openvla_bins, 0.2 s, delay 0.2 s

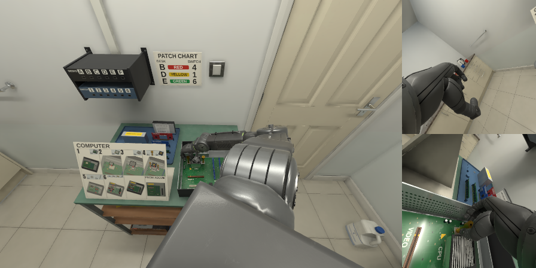R -76 137 836, -2 70 71, -89 -33 30, 21, tips 12 22 105, 20 56 106, 5 55 105, -8 34 51, -18 34 46. L -565 349 210, -40 53 74, 71 69 -12, 28, tips 13 -11 91, 13 -67 92, 5 -36 62, -8 -34 55, -18 -33 50. Base. Head -60 46. Camera 773, 0 -70 -72

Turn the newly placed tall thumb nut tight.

128 128 127 128 121 124 69 128 128 128 128 128 128 128 128 128 128 128 129 128 128 128 128 128 128 128 128 128 90 128 128 128 128 128 128 128 128 128 128 128 128 128 128 128 128 128 128 128 128
